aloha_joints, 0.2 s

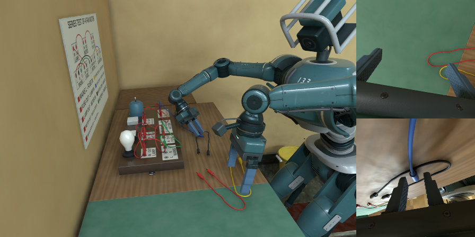R joints 92 45 -113 73 138 -87 63, 447 -229 22, -47 48 -74, -71 -70 0, 28. L joints -25 121 27 108 -69 71 -149, 444 358 174, 19 0 -98, 0 -100 0, 110. Torso joints 321. Base. Camera 641 956 595, -8 -92 -38, -99 10 -5
[-0.436, 2.117, 0.465, 1.883, -1.201, 1.233, -2.606, 1.00, 1.609, 0.784, -1.980, 1.268, 2.411, -1.515, 1.098, 0.26, 0.321, 0.000, 0.000, 0.000]

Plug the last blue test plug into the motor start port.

[-0.438, 2.118, 0.466, 1.882, -1.201, 1.233, -2.607, 1.00, 1.598, 0.783, -1.980, 1.272, 2.404, -1.500, 1.094, 0.26, 0.321, 0.000, 0.000, 0.000]
